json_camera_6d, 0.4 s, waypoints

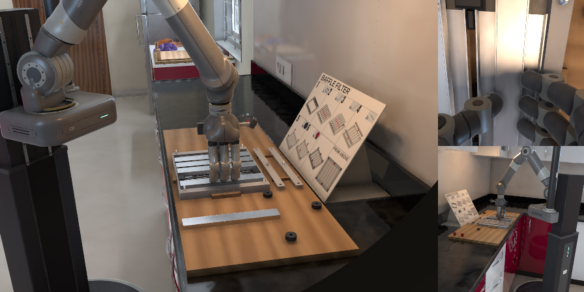R 9 74 1268, 3 93 36, 17 35 -92, 16, tips 0 -21 176, 30 19 178, 0 19 178, -30 19 178. Base. Camera 586, -3 -93 -36
{"arm": {"position": [0.009, 0.074, 1.268], "rotation": [0.985, -0.089, 0.147, 0.169, 0.347, -0.923], "gripper": 0.016, "thumb": [0.000, -0.021, 0.176], "index": [0.030, 0.019, 0.178], "middle": [0.000, 0.019, 0.178], "ring": [-0.030, 0.019, 0.178]}, "base": [0.000, 0.000, 0.000]}

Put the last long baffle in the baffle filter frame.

{"arm": {"position": [0.009, 0.058, 1.257], "rotation": [0.985, -0.088, 0.148, 0.169, 0.347, -0.923], "gripper": 0.017, "thumb": [0.000, -0.020, 0.176], "index": [0.030, 0.019, 0.178], "middle": [0.000, 0.019, 0.178], "ring": [-0.030, 0.019, 0.178]}, "base": [0.000, 0.000, 0.000]}
